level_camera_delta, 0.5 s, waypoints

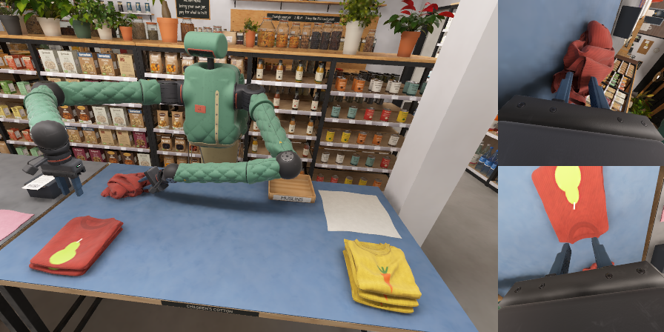R -585 500 662, 0 100 0, -100 0 9, 40. L -479 655 948, -82 50 28, -47 -87 16, 31. Base. Camera 711, 2 49 87, 100 -5 0

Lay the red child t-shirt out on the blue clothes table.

R500500500 L484500507500500500498 B500500500
